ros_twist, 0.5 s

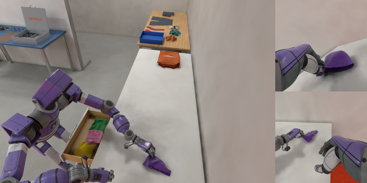R 580 -134 953, -11 55 -83, 99 9 -8, 38, tips 15 20 124, 21 73 125, 4 74 125, -13 74 122. L 789 130 834, 65 -7 -76, -75 8 -65, 0, tips 14 -42 125, 22 -50 126, 7 -52 127, -12 -47 122. Base. Camera 894 -457 1956, -28 70 -66, 92 38 2

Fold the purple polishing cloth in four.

right_twist: {linear: {x: -0.003, y: -0.013, z: 0.004}, angular: {x: 0.14, y: 0.06, z: -0.03}}
right_gripper: {position: 0.038}
right_thumb: {thumb_x: 0.000, thumb_y: 0.000, thumb_z: 0.000}
right_index: {index_x: 0.000, index_y: 0.000, index_z: 0.000}
right_middle: {middle_x: 0.000, middle_y: 0.000, middle_z: 0.000}
right_ring: {ring_x: 0.000, ring_y: 0.000, ring_z: 0.000}
left_twist: {linear: {x: -0.011, y: -0.015, z: 0.102}, angular: {x: 0.00, y: 0.04, z: 0.00}}
left_gripper: {position: 0.000}
left_thumb: {thumb_x: 0.000, thumb_y: 0.000, thumb_z: 0.000}
left_index: {index_x: 0.000, index_y: 0.000, index_z: 0.000}
left_middle: {middle_x: 0.000, middle_y: 0.000, middle_z: 0.000}
left_ring: {ring_x: 0.000, ring_y: 0.000, ring_z: 0.000}
cmd_vel: {linear: {x: 0.000, y: 0.000}, angular: {z: 0.000}}
